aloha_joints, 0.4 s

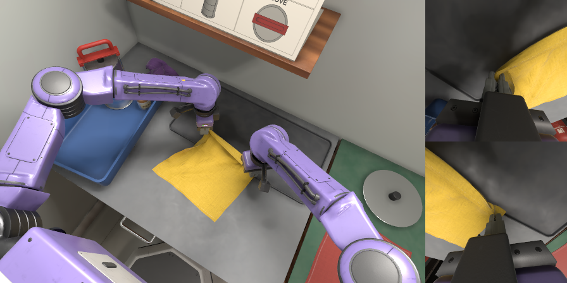R joints 112 14 50 85 -42 -71 33, 534 -64 51, 0 0 -100, 67 -74 0, 2. L joints 98 30 69 80 -54 -89 20, 574 152 52, 0 0 -100, -80 -61 0, 10. Torso joints 684. Base. Camera 219 -79 798, 40 22 -89, 55 -84 4
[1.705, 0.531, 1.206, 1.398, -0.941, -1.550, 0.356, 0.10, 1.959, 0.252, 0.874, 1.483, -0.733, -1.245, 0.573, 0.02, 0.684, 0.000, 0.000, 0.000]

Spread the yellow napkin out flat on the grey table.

[1.709, 0.529, 1.196, 1.379, -0.934, -1.544, 0.386, 0.07, 1.961, 0.241, 0.868, 1.475, -0.724, -1.241, 0.600, 0.00, 0.684, 0.000, 0.000, 0.000]
